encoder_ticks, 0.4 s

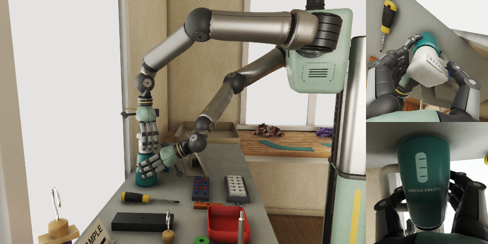R joints 63 -19 -125 46 -12 -55 40, 665 200 71, 88 14 -45, -15 99 0, 72, tips 0 -47 145, 23 47 146, 0 43 147, -23 36 146. L joints 98 16 -126 62 -63 22 -93, 660 196 171, 0 0 -100, 62 -78 0, 88, tips 0 53 145, 23 -51 147, 0 -53 147, -23 -52 147. Torso joints 890. Base. Camera 224 1163 436, 28 -95 -17, -96 -28 0
2770,1828,631,2573,1913,1424,2503,72,0,-47,145,23,47,146,0,43,147,-23,36,146,3164,2235,614,2753,1331,2298,991,88,0,53,145,23,-51,147,0,-53,147,-23,-52,147,890,0,0,2048

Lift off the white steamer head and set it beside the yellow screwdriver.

2768,1826,629,2568,1912,1424,2501,57,0,-5,134,23,16,142,0,15,142,-23,17,142,3163,2238,618,2757,1329,2294,601,67,0,42,145,23,-39,147,0,-40,147,-23,-39,147,890,0,0,2048
